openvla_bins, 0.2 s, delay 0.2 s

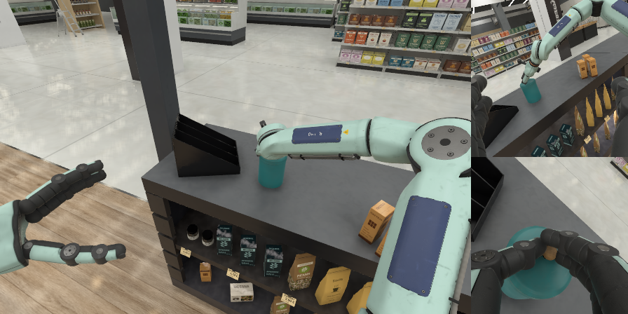R 142 -40 933, 13 0 99, 91 -39 -12, 0, tips 0 -15 175, 15 -2 174, -15 18 179. L -244 93 446, 86 -24 45, 48 69 -54, 152, tips 0 92 177, 15 -91 178, -15 -91 178. Camera 685, 0 -81 -58

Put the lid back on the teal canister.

128 130 130 128 128 128 0 128 128 128 128 128 128 128 128 128 128 128 128 128 128 128 255 128 128 128 128 128 128 128 128 128
